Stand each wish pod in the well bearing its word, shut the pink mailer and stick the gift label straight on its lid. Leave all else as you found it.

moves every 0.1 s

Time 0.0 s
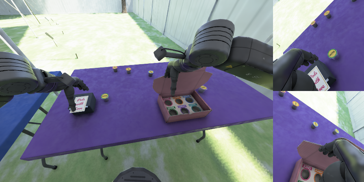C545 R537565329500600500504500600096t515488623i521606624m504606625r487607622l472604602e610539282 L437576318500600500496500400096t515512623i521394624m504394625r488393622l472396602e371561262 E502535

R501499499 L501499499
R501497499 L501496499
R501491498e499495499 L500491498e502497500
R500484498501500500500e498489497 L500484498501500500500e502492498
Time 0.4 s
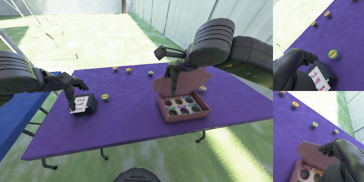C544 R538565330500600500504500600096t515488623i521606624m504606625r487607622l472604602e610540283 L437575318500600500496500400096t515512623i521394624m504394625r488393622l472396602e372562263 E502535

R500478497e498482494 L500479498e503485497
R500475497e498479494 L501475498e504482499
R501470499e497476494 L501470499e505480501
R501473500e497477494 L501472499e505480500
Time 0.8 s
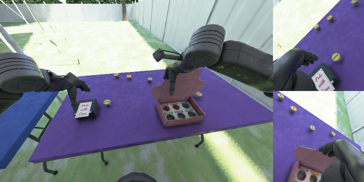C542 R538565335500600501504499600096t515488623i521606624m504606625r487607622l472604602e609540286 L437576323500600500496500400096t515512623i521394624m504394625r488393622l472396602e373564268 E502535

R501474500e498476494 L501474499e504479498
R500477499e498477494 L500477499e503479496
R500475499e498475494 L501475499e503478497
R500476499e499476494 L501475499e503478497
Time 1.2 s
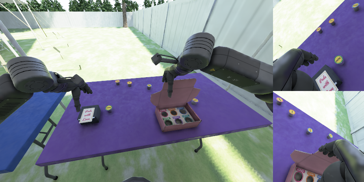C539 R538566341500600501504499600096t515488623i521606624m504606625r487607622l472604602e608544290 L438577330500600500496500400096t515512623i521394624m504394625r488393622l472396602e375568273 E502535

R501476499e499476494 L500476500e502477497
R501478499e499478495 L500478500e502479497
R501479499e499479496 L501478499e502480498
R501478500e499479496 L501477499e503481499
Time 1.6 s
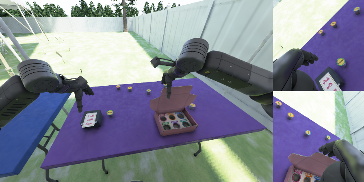C537 R538568345500600501504499600096t515488623i521606624m504606625r487607622l472604602e608544292 L438578334500600500496500400096t515512623i521394624m504394625r488393622l472396602e376570276 E502535

R501478500e499478497 L501478499e502481498
R501478499e499478497 L501478499e502481498
R500478499e499478497 L501478499e502480499
R500479499e499480498 L500479499e502482499
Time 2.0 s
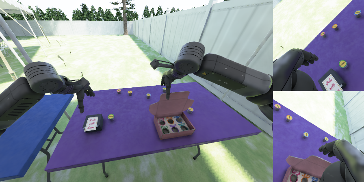C536 R538569348500600501504499600096t515488623i521606624m504606625r487607622l472604602e607545293 L438579337500600500496500400096t515512623i521394624m504394625r488393622l472396602e377571278 E502535

R500480499e499481498 L500480500e503483500
R501482499e499482499 L501482500e503485500
R501485500e500483499 L501485499e502485498
R501491500e500489499 L501490499500500500500e501491498
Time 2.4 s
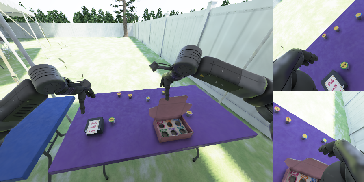C535 R538571350500600501504499600096t515488623i521606624m504606625r487607622l472604602e607546294 L438581338500600500496500400096t515512623i521394624m504394625r488393622l472396602e378574280 E502535

R501496499 Le501497499
R501499498499500500500
hold
hold
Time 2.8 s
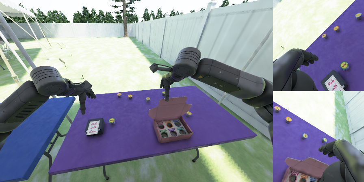C535 R538572350500600500504500600096t515488623i521606624m504606625r487607622l472604602e607546294 L438582339500600500496500400096t515512623i521394624m504394625r488393622l472396602e378574279 E502535

hold
E500501
E498514
E495536
E492554
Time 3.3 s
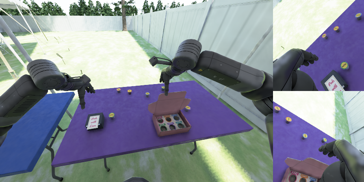C538 R537570351500600500503500600096t515488623i521606624m504606625r487607622l472604602e607545295 L437581339500600500497500400096t515512623i521394624m504394625r488393622l472396602e378573279 E502538

E492553
hold
hold
hold
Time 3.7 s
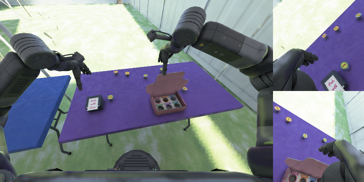C548 R534567354500600500500500600096t515488623i521606624m504606625r487607622l472604602e605541300 L434577339500600500500500400096t515512623i521394624m504394625r488393622l472396602e377569278 E500548

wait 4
R500499499
R498500498500500502500
R494502498499500505500
R490503497497500509500
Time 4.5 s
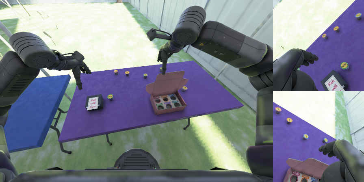C549 R533567354499600500500500600096t515488623i521606624m504606625r487607622l472604602e605542301 L434577339500600500500500400096t515512623i521394624m504394625r488393622l472396602e377569278 E500549

R484505496494500514500
R478505495492501519500
R473505494490502523500e502512500
R469502493488503527500e503514499
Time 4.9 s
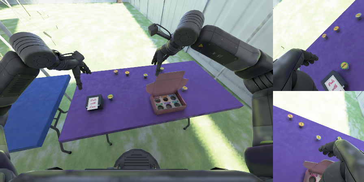C549 R523570352474596489500511599096t515488623i521606624m504606625r487607622l472604602e605546301 L434577339500600500500500400096t515512623i521394624m504394625r488393622l472396602e377569278 E500549

R466498492486504532500e502517499
R464493492482506536500e502523499
R466485494479508539500e502524498
R469477497476510543500e502527497
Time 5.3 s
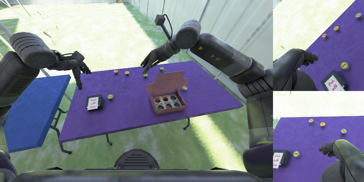C549 R510567349438575475498530595096t515488623i521606624m504606625r487607622l472604602e605554301 L434577339500600500500500400096t515512623i521394624m504394625r488393622l472396602e377569278 E500549

R474469503473512547500e503528495
R484462511469514549500e502531494
R496457520465517552500e503530492
R511456531462518553500e503532490
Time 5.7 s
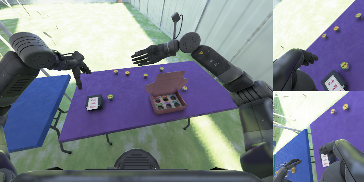C549 R499550353403501475481562576096t515488623i521606624m504606625r487607622l472604602e606565299 L434577339500600500500500400096t515512623i521394624m504394625r488393622l472396602e377569278 E500549

R529459543459520556500e503533488
R548468553456521557500e502534486
R568482562453522560500e503534483
R585501566453523561500
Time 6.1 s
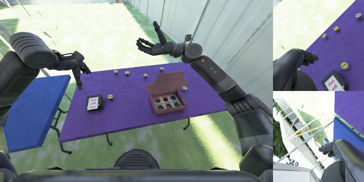C549 R513535371424436514449571548096t515488623i521606624m504606625r487607622l472604602e607578294 L434577339500600500500500400096t515512623i521394624m504394625r488393622l472396602e377569278 E500549

R600524566453525562500
R607542558456526560500
R603547544463526554500
R592539530470527546500e503511490
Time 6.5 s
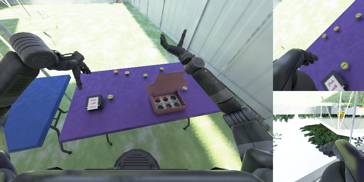C549 R554545398501432573415537536096t515488623i521606624m504606625r487607622l472604602e608589286 L434577339500600500500500400096t515512623i521394624m504394625r488393622l472396602e376569278 E500549

R575528517476527536500e502503496
R564527509477526530500e502498500
R555530501477524526500e502496501
R547536494476522524500e502496501
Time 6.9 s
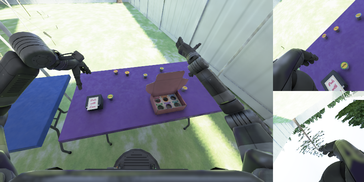C549 R589562406558479578422510561096t515488623i521606624m504606625r487607622l472604602e609589285 L434577339500600500500500400096t515512623i521394624m504394625r488393622l472396602e376569278 E500549

R538539488475519522500e502496501 L500499499
R532541483474518523500e501496502
R528536481475517526500
R526529481477519534500
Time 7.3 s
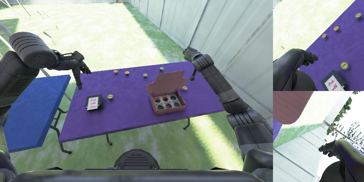C549 R603580400576526560436511576096t515488623i521606624m504606625r487607622l472604602e610587285 L434577339500600500500500400096t515512623i521394624m504394625r488393622l472396602e376569278 E500549

R523520482482522543500
R516513483484523548500
R507508483486522547500e493491512
R498504483487518542500e495490511
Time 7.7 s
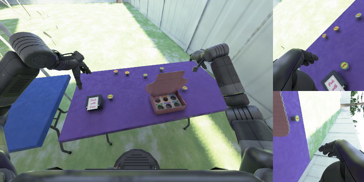C549 R609589392555578528458497591096t515488623i521606624m504606625r487607622l472604602e607585289 L434577339500600500500500400096t515512623i521394624m504394625r488393622l472396602e376569278 E500549

R492500483488515537500
R489497485489512532500
R489496486490510527500
R490495489491507522500
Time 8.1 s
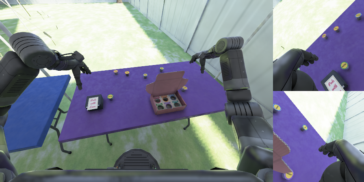C549 R605590386521597509475496597096t515488623i521606624m504606625r487607622l472604602e605582293 L434577339500600500500500400096t515512623i521394624m504394625r488393622l472396602e376569278 E500549

R491495491493505517500
R494496494496503511500
R497497496498502506500
hold
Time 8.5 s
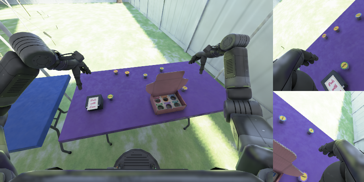C549 R601589382500600500482500598096t515488623i521606624m504606625r487607622l472604602e604582294 L434577339500600500500500400096t515512623i521394624m504394625r488393622l472396602e376569278 E500549

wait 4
R500498498
hold
R500498498
hold
hold
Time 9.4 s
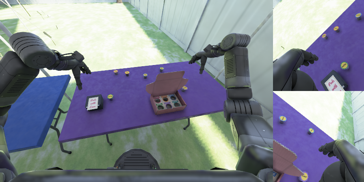C549 R601588382500600500482500598096t515488623i521606624m504606625r487607622l472604602e604582294 L434577339500600500500500400096t515512623i521394624m504394625r488393622l472396602e376569278 E500549

B501499501
B504494505
B510486511
B516477517
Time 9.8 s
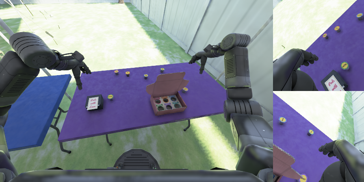C548 R601587383500600500482500598096t515488623i521606624m504606625r487607622l472604602e605582294 L434577339501600500500500400096t515512623i521394624m504394625r488393622l472396602e377569279 E500549

B523469523
B528463528
B533456534
B536452538
